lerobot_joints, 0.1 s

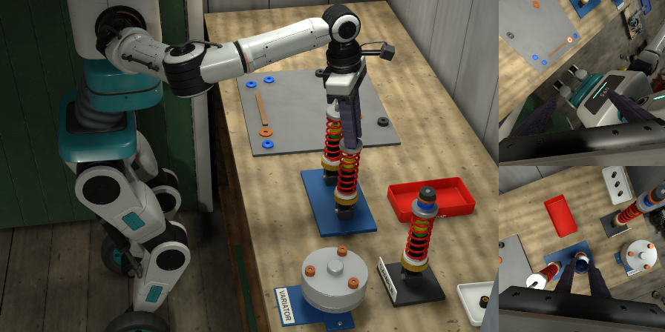R joints 127 65 -117 74 -84 93 -142, 505 -525 236, 15 -9 -98, -53 -85 -1, 29. L joints 144 35 -96 88 -20 104 -145, 276 92 466, -28 -31 -91, -51 -76 42, 128. Torso joints 344. Base. Camera 76 -1685 1124, 14 77 -62, 98 -18 -1
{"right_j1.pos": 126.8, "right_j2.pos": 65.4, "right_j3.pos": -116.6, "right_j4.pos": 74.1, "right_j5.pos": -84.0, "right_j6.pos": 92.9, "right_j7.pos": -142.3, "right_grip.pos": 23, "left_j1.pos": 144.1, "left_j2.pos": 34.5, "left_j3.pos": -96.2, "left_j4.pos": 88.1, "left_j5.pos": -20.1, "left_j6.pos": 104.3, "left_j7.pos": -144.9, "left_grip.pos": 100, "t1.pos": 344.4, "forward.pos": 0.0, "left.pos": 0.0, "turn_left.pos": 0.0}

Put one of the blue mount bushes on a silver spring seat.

{"right_j1.pos": 126.7, "right_j2.pos": 65.5, "right_j3.pos": -116.6, "right_j4.pos": 74.3, "right_j5.pos": -84.0, "right_j6.pos": 92.8, "right_j7.pos": -142.2, "right_grip.pos": 37, "left_j1.pos": 144.1, "left_j2.pos": 34.5, "left_j3.pos": -96.2, "left_j4.pos": 88.0, "left_j5.pos": -20.1, "left_j6.pos": 104.3, "left_j7.pos": -144.9, "left_grip.pos": 100, "t1.pos": 344.3, "forward.pos": 0.0, "left.pos": 0.0, "turn_left.pos": 0.0}
